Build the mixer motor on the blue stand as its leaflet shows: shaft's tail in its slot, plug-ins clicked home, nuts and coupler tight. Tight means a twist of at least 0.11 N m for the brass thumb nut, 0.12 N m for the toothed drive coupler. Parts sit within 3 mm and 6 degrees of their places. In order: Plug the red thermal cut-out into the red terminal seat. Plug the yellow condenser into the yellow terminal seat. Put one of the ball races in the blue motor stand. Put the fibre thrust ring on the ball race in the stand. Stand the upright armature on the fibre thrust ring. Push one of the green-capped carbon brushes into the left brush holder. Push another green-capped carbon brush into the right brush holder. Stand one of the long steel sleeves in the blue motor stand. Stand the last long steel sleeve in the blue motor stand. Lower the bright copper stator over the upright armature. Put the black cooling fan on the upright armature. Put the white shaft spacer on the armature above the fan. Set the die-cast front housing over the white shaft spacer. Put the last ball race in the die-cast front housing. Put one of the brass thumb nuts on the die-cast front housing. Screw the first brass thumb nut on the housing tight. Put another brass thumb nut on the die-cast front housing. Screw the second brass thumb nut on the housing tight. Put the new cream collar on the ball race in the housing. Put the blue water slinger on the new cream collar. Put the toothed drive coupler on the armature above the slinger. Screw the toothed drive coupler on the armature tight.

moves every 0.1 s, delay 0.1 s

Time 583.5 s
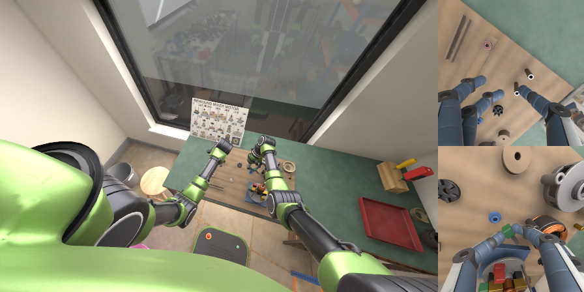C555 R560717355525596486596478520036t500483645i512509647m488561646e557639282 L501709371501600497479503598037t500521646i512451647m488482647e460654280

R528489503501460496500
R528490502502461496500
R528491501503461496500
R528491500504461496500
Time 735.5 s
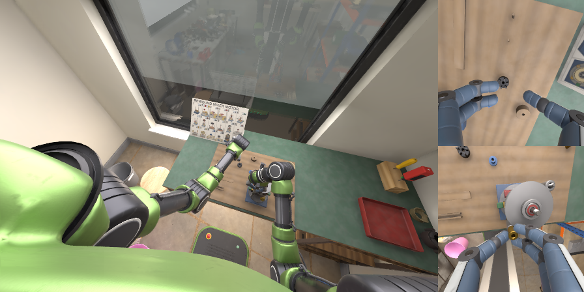C555 R546685313510599496594489466003t500489645i512513646m488507646e553657228 L529710377500600497518503598035t500527630i512474631m488474631e473648293

R500500501500545500500t500514493i500489495m500490495
R501499501501546500500m500494497
R501499500501545500500m500495498
R501499500501542499500
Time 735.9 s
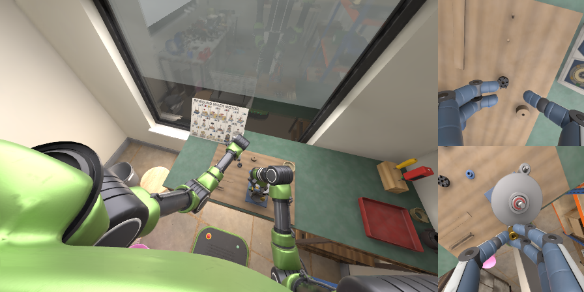C555 R546685314507599491564489424000t500490644i512511646m488504645e553657224 L529710377500600497518503598035t500527630i512474631m488474631e473648293

R501499500501537499500
R500499499501527500500
R500499499501515500500i500490496m500492496
hold
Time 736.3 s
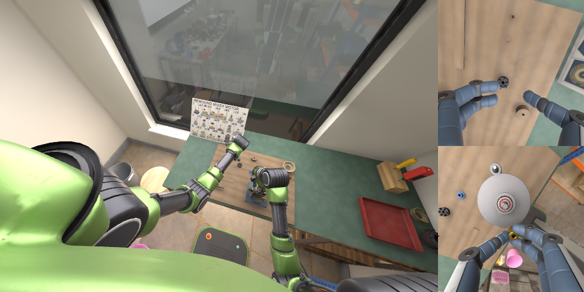C555 R546685314503599490529490405001t500491644i512511646m488505645e553657221 L529710377500600497518503598035t500527630i512474631m488474631e473648293

hold
hold
hold
hold
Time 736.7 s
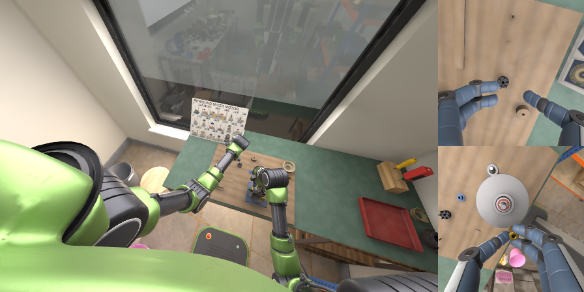C555 R546685314503599490527490404001t500491644i512511646m488505645e554657221 L529710377500600497518503598035t500527630i512474631m488474631e473648293

Rt500507497i500495498m500497498
Rt500497500i500503500m500507500
Rt500489501i500508501m500514501
Rt500488501i500509501m500514501
R499499498499501500500t500491501i500509501m500514502
Rt500497501i500504501m500506501
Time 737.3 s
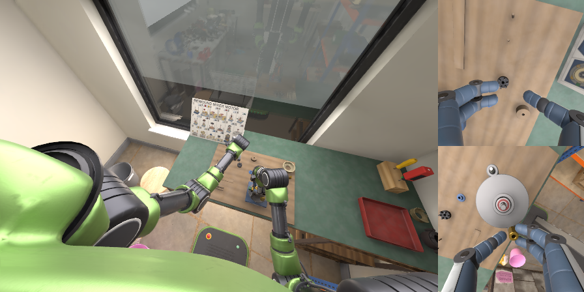C555 R546685314503599490526490404017t500482645i512517646m488516646e553657221 L529710377500600497518503598035t500527630i512474631m488474631e473648293

Ri500501500m500501500
Ri500499500
hold
Rm500499500
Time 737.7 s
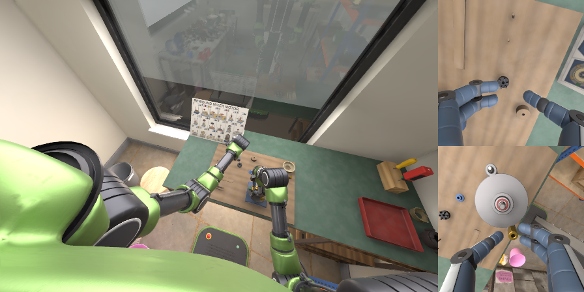C555 R546685314503599490526489404025t500479646i512521647m488521646e554657222 L529710377500600497518503598035t500527630i512474631m488474631e473648293

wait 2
R499496499
R499491499
R499485499
R500481499
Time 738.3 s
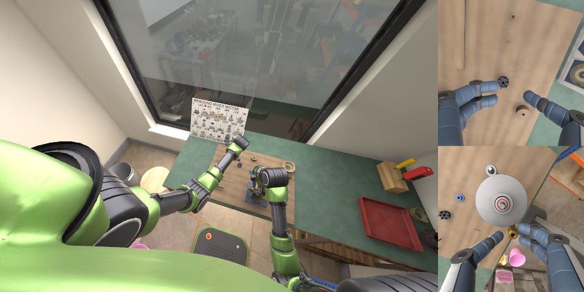C555 R546684314503599490526489404024t500479646i512520647m488520646e554657222 L529710377500600497518503598035t500527630i512474631m488474631e473648293

R500485499
R500491499
hold
R499499499
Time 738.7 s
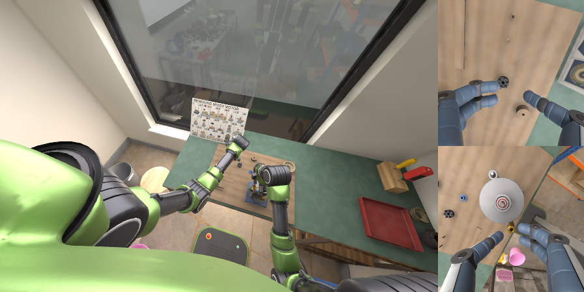C555 R546679314503599490526489404024t500479646i512520647m488520646e553657224 L529710377500600497518503598035t500527630i512474631m488474631e473648293

hold
hold
R502487500500498500500t500501500i500499500m500499500
R507476503501495500500
R522473510501492500500
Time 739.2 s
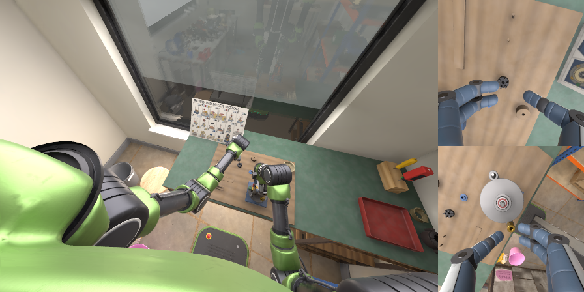C555 R546677314503599490527489404023t500479646i512520647m488520646e553657225 L529710377500600497518503598035t500527630i512474631m488474631e473648293

R538479517500489500500
R550494522500487500500
R555509525500486500500
R555522524500486500500
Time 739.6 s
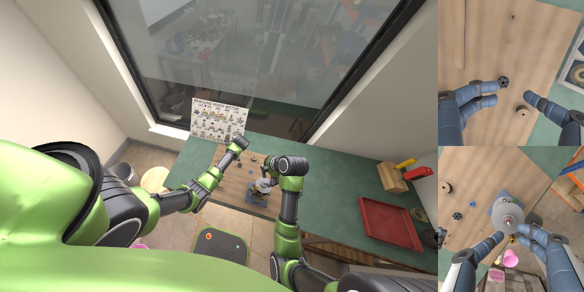C555 R559671320504599491539490409022t500480646i512519647m488519646e554657234 L529710377500600497518503598035t500527630i512474631m488474631e473648293

R554528524500486499500
R552532522500486499500
R550535522501485499500
R549537522501485500500
